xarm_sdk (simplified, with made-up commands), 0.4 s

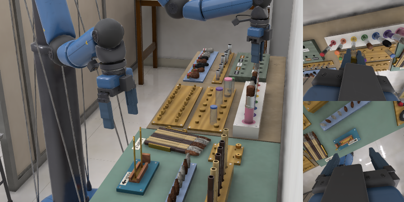R 520 -390 199, 12 0 -99, 0 -100 0, 94. L 624 302 184, 0 0 -100, -5 -100 0, 19. Base. Camera 1201 -1242 704, -52 76 -39, 83 56 -2
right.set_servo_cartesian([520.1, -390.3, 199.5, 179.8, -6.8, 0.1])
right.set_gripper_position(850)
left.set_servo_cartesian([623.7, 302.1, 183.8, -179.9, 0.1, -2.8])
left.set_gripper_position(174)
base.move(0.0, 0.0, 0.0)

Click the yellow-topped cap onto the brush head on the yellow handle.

right.set_servo_cartesian([519.9, -390.4, 199.6, 179.8, -6.8, 0.1])
left.set_servo_cartesian([624.3, 302.1, 146.0, -179.9, 0.1, -2.8])
left.set_gripper_position(1)
base.move(0.2, 0.0, 0.0)
